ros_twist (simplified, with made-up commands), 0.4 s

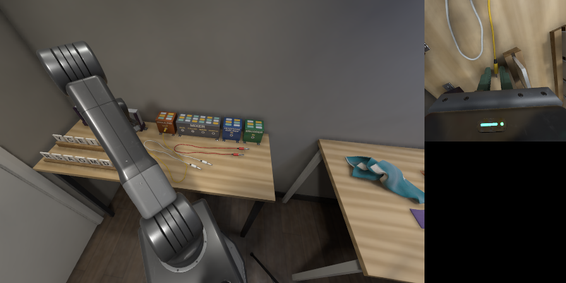R 625 82 31, -2 3 -100, -60 80 3, 18. Camera -97 -33 721, 60 -29 -75, -43 -90 0

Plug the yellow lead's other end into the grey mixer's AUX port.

twist: {linear: {x: -0.002, y: 0.002, z: -0.016}, angular: {x: 0.00, y: 0.00, z: 0.00}}
gripper: {position: 0.018}
